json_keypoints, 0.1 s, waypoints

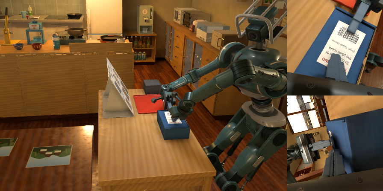R 480 -25 161, 3 97 -25, -1 -24 -97, 0. L 486 63 162, 15 -57 -81, -97 -25 -1, 0. Base. Camera 864 1282 847, -15 -90 -40, -99 16 3
{"right": {"points": [476.5, -141.7, 190.4, 480.2, -22.9, 170.7, 480.0, -27.8, 151.3]}, "left": {"points": [467.7, 131.7, 259.0, 476.1, 60.9, 162.1, 495.5, 65.8, 162.2]}, "base": [0.0, 0.0, 0.000]}

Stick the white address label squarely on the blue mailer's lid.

{"right": {"points": [474.6, -141.3, 190.4, 479.2, -22.5, 170.9, 479.1, -27.4, 151.4]}, "left": {"points": [468.2, 131.6, 254.8, 476.2, 61.1, 157.5, 495.6, 66.0, 157.6]}, "base": [0.1, -0.4, 0.000]}
